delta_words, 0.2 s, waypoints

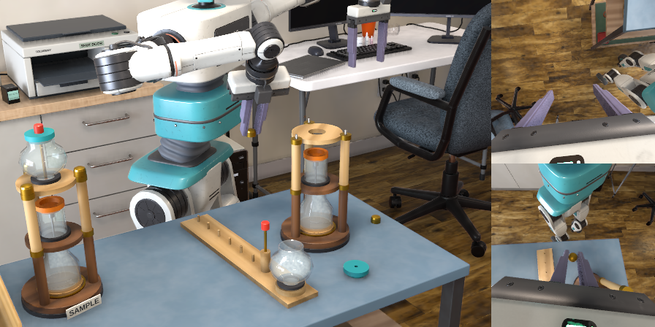R 0 540 1503, -13 88 45, 95 -1 30, 22. L 352 521 2034, 0 100 1, -85 0 -53, 100. Base. Camera 779, -1 39 92, 100 2 0

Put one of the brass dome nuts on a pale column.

R right 22 up 37 near 28 cw 5 close 8 L right 0 B500500500
